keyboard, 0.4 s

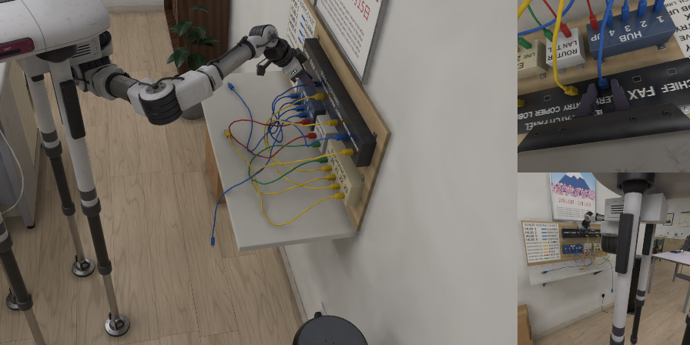R 230 918 1378, 69 70 17, -23 -1 97, 27. Base. Camera 1988, 6 69 72, 100 -8 0

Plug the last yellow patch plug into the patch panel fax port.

> a17 r12 s3
